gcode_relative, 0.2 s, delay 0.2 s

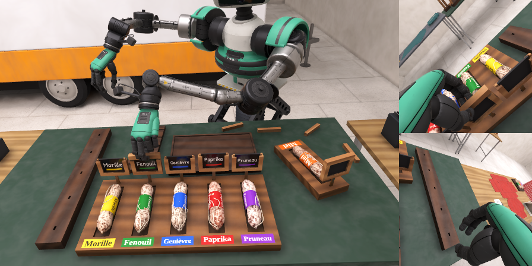R 581 -228 1048, 0 -1 -100, 100 -2 0, 24, tips 15 27 124, 23 67 126, 6 66 125, -10 40 66, -22 39 60. L 677 118 967, 3 5 -100, -82 -58 -5, 9, tips 14 -33 123, 23 -59 124, 7 -55 125, -11 -43 56, -22 -42 51. Base. Camera 996 704 1485, -56 -60 -57, -70 71 -5

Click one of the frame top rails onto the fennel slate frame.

T1 G91 G1 X0.0 Y0.0 Z0.0 A0.0 B0.0 C0.0 S24.0
T2 G91 G1 X0.6 Y0.1 Z-0.1 A0.0 B0.0 C0.0 S0.0
